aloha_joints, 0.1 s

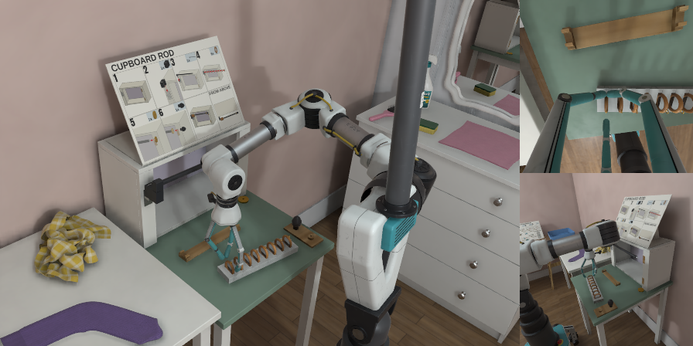R joints 104 21 -110 99 -85 73 31, 475 20 55, 0 -1 -100, -71 -71 1, 38, tips 0 -7 200, 6 4 200, -54 31 200. Torso joints 266. Base. Camera -282 939 1133, 49 -68 -54, -79 -61 7
[1.823, 0.370, -1.918, 1.729, -1.488, 1.269, 0.536, 0.22, 0.000, -0.007, 0.200, 0.006, 0.004, 0.200, -0.054, 0.031, 0.200, 0.266, 0.000, 0.000, 0.000]

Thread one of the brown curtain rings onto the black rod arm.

[1.797, 0.362, -1.933, 1.724, -1.517, 1.246, 0.544, 0.22, 0.000, -0.007, 0.200, 0.006, 0.004, 0.200, -0.055, 0.031, 0.200, 0.266, 0.000, 0.000, 0.000]
